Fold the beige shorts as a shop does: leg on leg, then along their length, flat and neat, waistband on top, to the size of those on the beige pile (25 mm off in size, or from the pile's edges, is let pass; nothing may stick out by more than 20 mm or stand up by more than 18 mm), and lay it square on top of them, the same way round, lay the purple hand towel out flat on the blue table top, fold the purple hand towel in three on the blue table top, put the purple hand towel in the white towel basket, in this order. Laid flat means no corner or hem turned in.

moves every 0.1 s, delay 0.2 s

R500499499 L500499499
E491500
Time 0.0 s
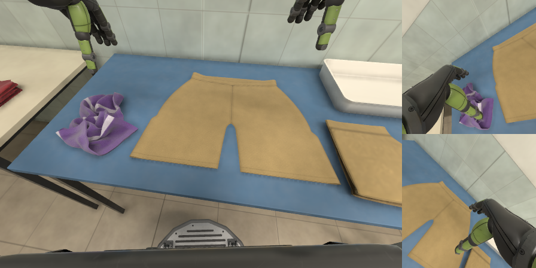C553 R545529332500600501497499600096t515488623i521606624m504606625r487607622l472604602e608514278 L444543337499600500502500400096t515512623i521394624m504394625r487393622l472396602e382528281 E499553

E467500
E434500
E402500
E380500
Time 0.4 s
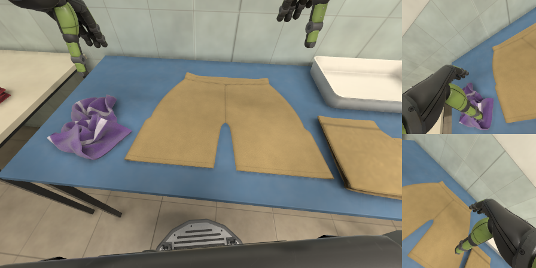C553 R533529337500600500486500599096t515488623i521606624m504606625r487607622l472604602e602514291 L431543330499600500514500401096t515512623i521394624m504394625r487393622l472396602e377528267 E492553

E373500
E382500
E406500
E441500
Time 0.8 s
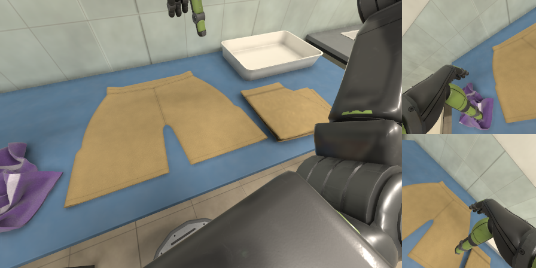C553 R474529341499600500438500578096t515488623i521606624m504606625r487607622l472604602e558514336 L390543284500600499561500421096t515512623i521394624m504394625r487393622l472396602e374528202 E462553

hold
hold
hold
hold
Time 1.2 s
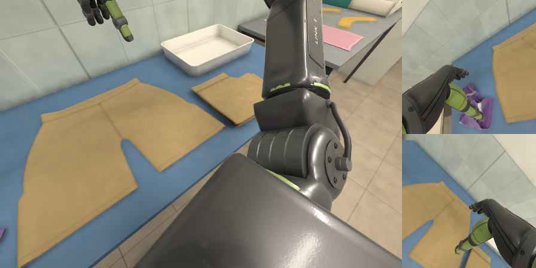C553 R453529334499600500424500564096t515488623i521606624m504606625r487607622l472604602e535514346 L382543262500600499576500435096t515512623i521394624m504394625r487393622l472396602e382528178 E450553

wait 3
R501500498
R500502495498500501500
R497504491494500501500
R496507487491499501500
R494511482488499501500e499502501
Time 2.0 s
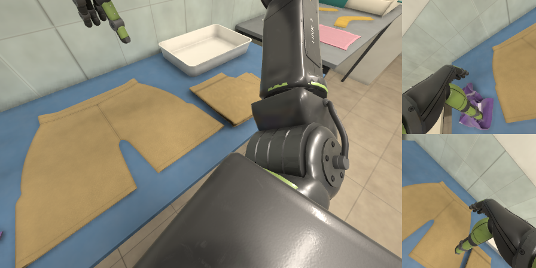C553 R452530333499600498423501564096t515488623i521606624m504606625r487607622l472604602e534515346 L381543262500600499576500435096t515512623i521394624m504394625r487393622l472396602e383528178 E450553

R494513477485500501500e500501500
R493514472482501501500e499502501
R494514467478501500500e498505503
R494514463474502499500e497506503
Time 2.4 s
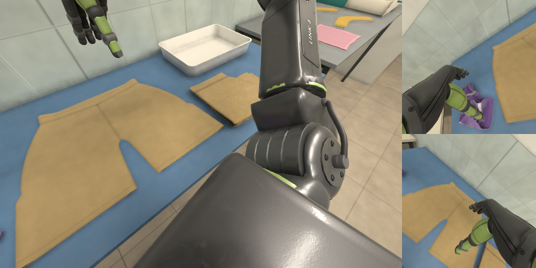C553 R449535324498597478423512562096t515488623i521606624m504606625r487607622l472604602e534516347 L381543262500600499576500435096t515512623i521394624m504394625r487393622l472396602e383528178 E450553

R495513460471505498500e498506503
R496509457468507497500e498508504
R496505455465508495500e497508504
R497501456461511491500e497509504
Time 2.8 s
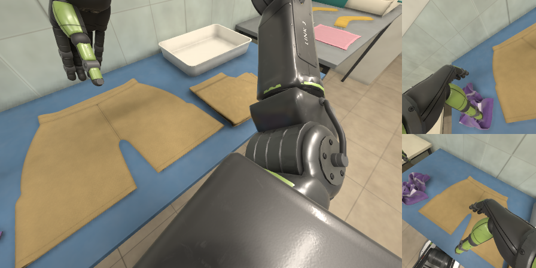C553 R446541306497581441426538556096t515488623i521606624m504606625r487607622l472604602e533518348 L381543262500600499576500435096t515512623i521394624m504394625r487393622l472396602e383528178 E450553

R496496458459513488500e497509504
R495490461457516485500e497510504
R493486466455518481500e497511504
R489482474453519477500e497511504
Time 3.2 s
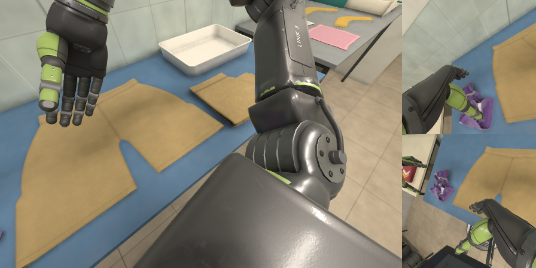C553 R443539285492535407443575533096t515488623i521606624m504606625r487607622l472604602e531522350 L381543262500600499576500435096t515512623i521394624m504394625r487393622l472396602e383528178 E450553

R484479483453520474500e497510504
R479477493452522472500e496510503
R474477503452523471500e498511504
R471479513452523470500e497511503
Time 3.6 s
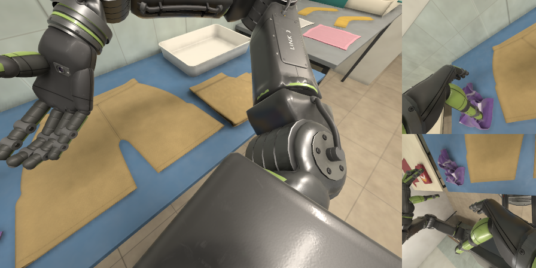C553 R436528276465474410478596481096t515488623i521606624m504606625r487607622l472604602e529526351 L381543262500600499576500435096t515512623i521394624m504394625r487393622l472396602e383528178 E450553

R468482522453523471500e497509503
R467486530454524471500e496508502
R468491535455525472500e496507502
R472498539457524472500
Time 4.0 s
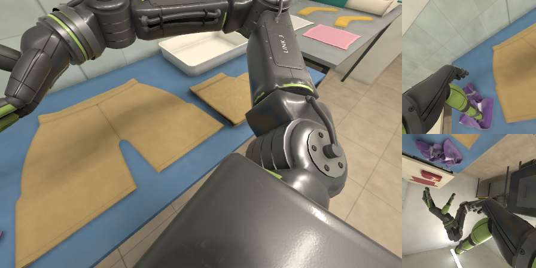C553 R421519285422451461499564423096t515488623i521606624m504606625r487607622l472604602e528530352 L381543262500600499576500435096t515512623i521394624m504394625r487393622l472396602e383528178 E450553

R477505540459524472500
R483512537461523472500
R490519532463521472500e496507502
R497524526465520472500e495508502
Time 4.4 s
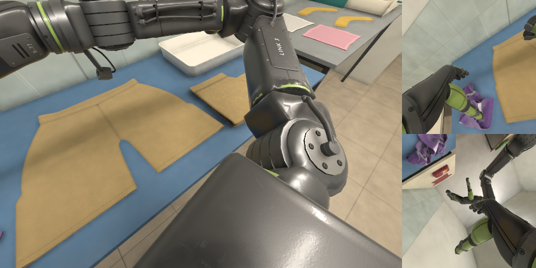C553 R408521304403484517481508402096t515488623i521606624m504606625r487607622l472604602e526532353 L382543262500600499576500435096t515512623i521394624m504394625r487393622l472396602e383528178 E450553

R504529519467518471500e495506501
R510531511470516472500e495506501
R516531504473513472500e497504501
R520530498476511472500e497503501
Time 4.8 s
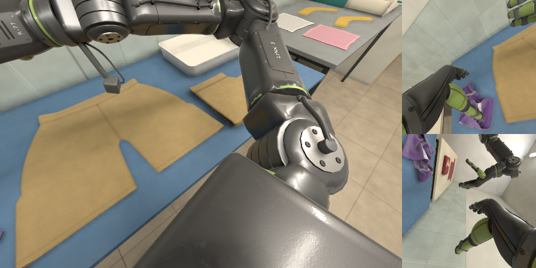C553 R408535315417540538450474417096t515488623i521606624m504606625r487607622l472604602e524535353 L382543261500600499576500435096t515512623i521394624m504394625r487393622l472396602e383528178 E450553

R524526494479510473500e495503500
R526524490480509474500e495503500
R527520488483506476500e498503501
R528516488486504478500e497502500
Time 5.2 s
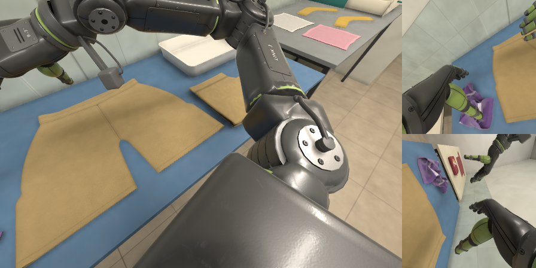C553 R418550314448581527426473438096t515488623i521606624m504606625r487607622l472604602e522536354 L382543261500600499576500435096t515512623i521394624m504394625r487393622l472396602e383528178 E450553

R527512488488504480500e497502500
R525508489490503482500e496503500
R523505490492502484500e497502500
R520504491494501487500e498501500
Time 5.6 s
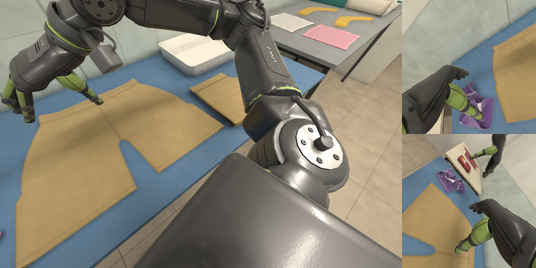C553 R431558308479597510416487448096t515488623i521606624m504606625r487607622l472604602e521538354 L382543261500600499576500435096t515512623i521394624m504394625r487393622l472396602e383528178 E450553

R516502493495501490500e498501500
R512501495497500493500
R507500497498500495500
hold
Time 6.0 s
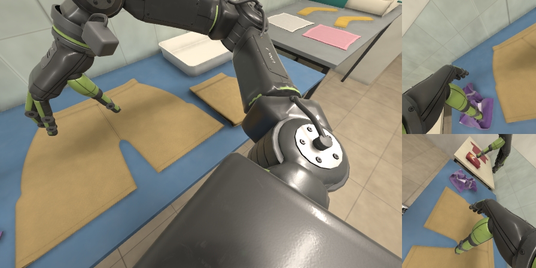C553 R439560304497600501413498450096t515488623i521606624m504606625r487607622l472604602e521538354 L382543261500600499576500435096t515512623i521394624m504394625r487393622l472396602e383528178 E450553

R501499500
hold
hold
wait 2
R501499499
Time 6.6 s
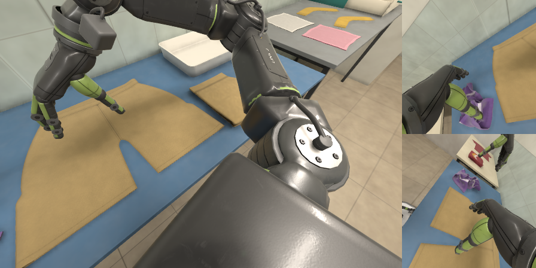C553 R440560304500600500413500450096t515488623i521606624m504606625r487607622l472604602e521538354 L382543261500600499576500435096t515512623i521394624m504394625r487393622l472396602e383528178 E450553

hold
R502498499
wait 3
B501502495
B502507484
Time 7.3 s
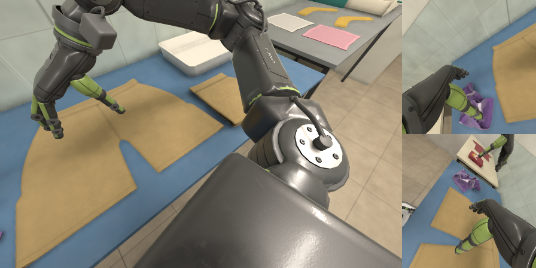C553 R441560304500600500413500450096t515488623i521606624m504606625r487607622l472604602e521538354 L382543261500600499576500435096t515512623i521394624m504394625r487393622l472396602e383528178 E450553

B504513470
B506518457
B508523446
B510527437
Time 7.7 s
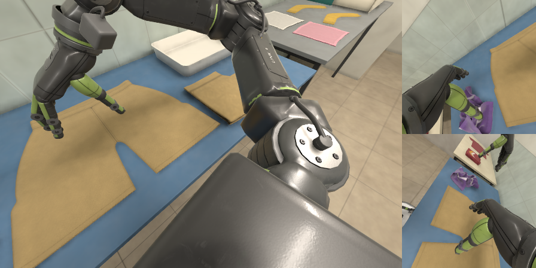C553 R441560304500600500413500450096t515488623i521606624m504606625r487607622l472604602e520538354 L381543261500600499576500435096t515512623i521394624m504394625r487393622l472396602e382528178 E450553

B511529431
B511530428
B511530428
R501499500 B511529430
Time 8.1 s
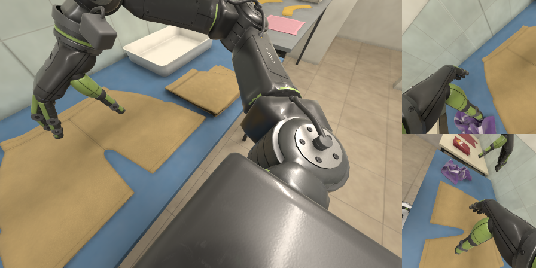C553 R441560304500600500413500450096t515488623i521606624m504606625r487607622l472604602e521538354 L381543262500600499576500435096t515512623i521394624m504394625r487393622l472396602e383528178 E450553

B510526437
B509523445
B507518457
B504513468
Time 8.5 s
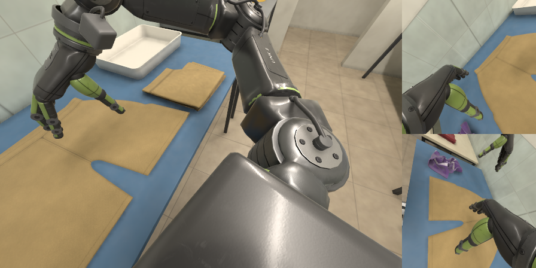C553 R441560304500600500413500450096t515488623i521606624m504606625r487607622l472604602e521538354 L382543262500600499576500435096t515512623i521394624m504394625r487393622l472396602e383528178 E450553

B502507483
hold
hold
hold
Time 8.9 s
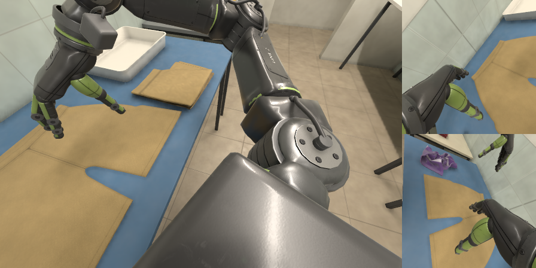C553 R441560304500600500413500450096t515488623i521606624m504606625r487607622l472604602e521538354 L382543262500600499576500435096t515512623i521394624m504394625r487393622l472396602e383528178 E450553

hold
hold
hold
hold
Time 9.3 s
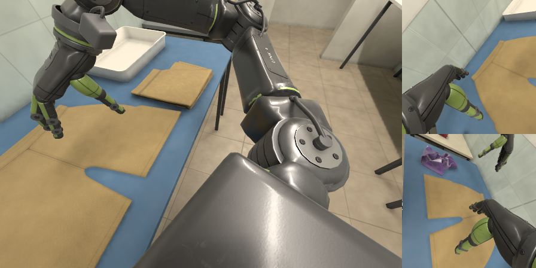C553 R441560304500600500413500450096t515488623i521606624m504606625r487607622l472604602e521538354 L382543261500600499576500435096t515512623i521394624m504394625r487393622l472396602e383528178 E450553

E501500
E514501
E540501
E574502
E606503
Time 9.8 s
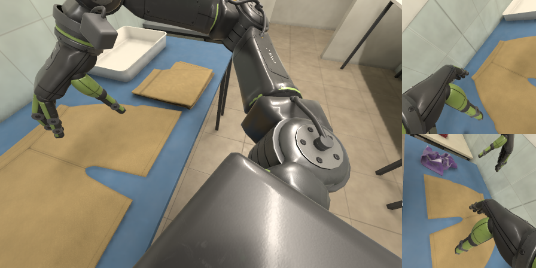C553 R443560305500600500412500453096t515488623i521606624m504606625r487607622l472604602e524538353 L383543265500600499574500433096t515512623i521394624m504394625r487393622l472396602e381528181 E452553

E628505
E639505
E636505
E620504
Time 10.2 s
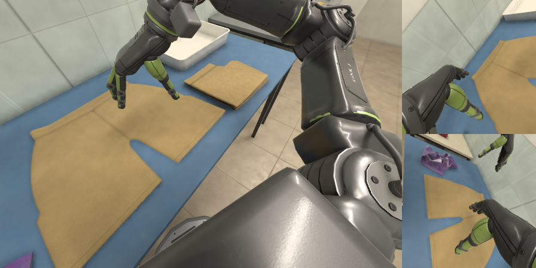C554 R481559321500600500400500496096t515488623i521606624m504606625r487607622l472604602e575538329 L409543312500600500537500407096t515512623i521394624m504394625r487393622l472396602e371528237 E478554

E593503
E557502
hold
hold
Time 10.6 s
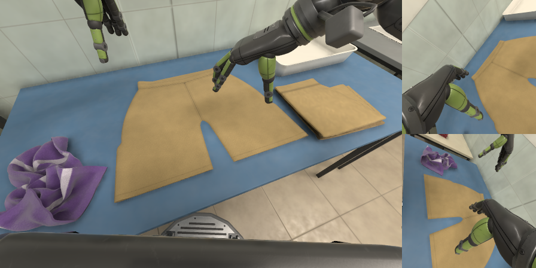C555 R526559318500600500410500545096t515488623i521606624m504606625r487607622l472604602e612537279 L459543344499600500488500401096t515512623i521394624m504394625r487393622l472396602e390528297 E507555

hold
hold
hold
hold
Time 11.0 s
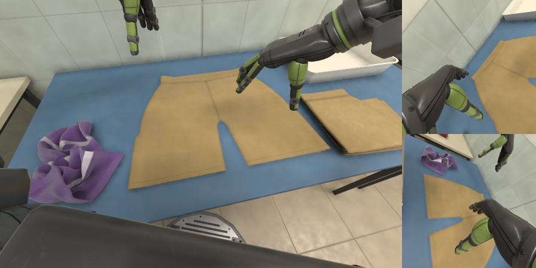C555 R532559316500600500413500550096t515488623i521606624m504606625r487607622l472604602e615537272 L466542346499600500482500402096t515512623i521394624m504394625r487393622l472396602e394528303 E510555

R498500498t500504501i500496501m500495500r500495500l500497502 L500500500500501500500t500496501i500504501m500505500r500505500l500503502
R495501497500499500500t500512501i500488501m500488500r500488500l500491505 L500502502501502501500t500489501i500512501m500512500r500512500l500509505
R490504496500497500500t500511501i500486501m500488500r500488500 L499506505501504501500i500514501m500512500r500512500
R486506495500496500500t500513500i500489500m500488500r500488500l501491504 L498509507501507501500t500487500i500511500m500512500r500512500l501509504
R481509493500496500500t500512500i500489500m500488500r500488500l501490503 L498513510502509502500t500488500i500511500m500512500r500512500l501510503
R476511490500495500500t500512500i500489500m500488500r500488500l501490502 L498516513503511502500t500487500i500511500m500512500r500512500l500510502
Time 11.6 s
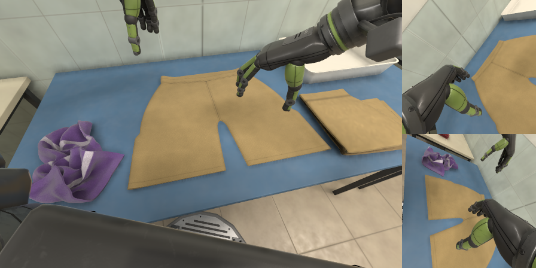C555 R528560315500600500412500547079t515499624i521592626m504595625r488595622l472596607e613538274 L465545348498600501477500403080t515501624i521408626m504406625r488405622l472404607e393530303 E510555

R471513488500493500500t500505500i500499500m500499500r500495500l500494501 L498519516503513503500t500495500i500501500m500501500r500506500l500506501
R466515487501492500500t501518498i500493499m500496499r500495500l500495500 L497522518503515503500t501482498i500507499m500504499r500505500l500505500
R465516487500491501500t500503500i500497500m500496500 L497523519503516503500t500497500i500502500m500502500r500503500l500504500
R465516487500491501500t501513498i500491499m500493499l500497500e478501520 L496523519504516503500t501482498i500512499m500508499l500503500
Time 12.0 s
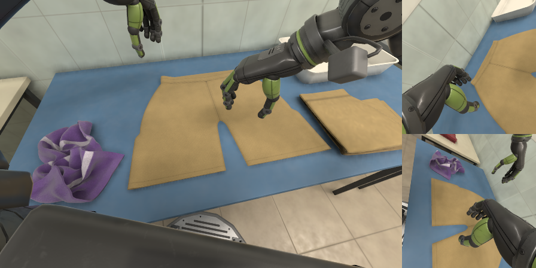C555 R517566311500600500408501539058t515511624i521584626m504585625r488583622l473585609e607539282 L464553355495600505460502408058t515489624i521416626m504415625r488417622l472415609e391536303 E510555

R465517487500492500500t499495500i500499500m500497500 L497524519504516504500t499505500i500501500m500503500
R465516487500492500500i500501500 L497523519504516504500t499505500i500499500
R466516487500492501500t499493501 L497523519504516503500t499509501
R466516487501492501500 L497523519504515503500
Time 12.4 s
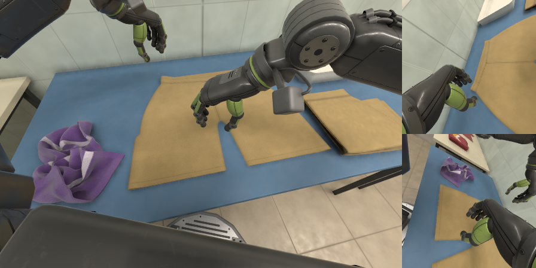C555 R501574306501600500404501527044t515519623i521577625m504579625r488580622l473582609e597540291 L463564364491599511438504421041t515479624i521424625m504421625r488420622l473418609e389542303 E510555

R465516487501491501500 L497524519504516504500
R466516487500491500500 L498524519503516504500
R466516487500492500500 L498524519503516504500
R466516487501492501500 L498523519504516504500e506509506
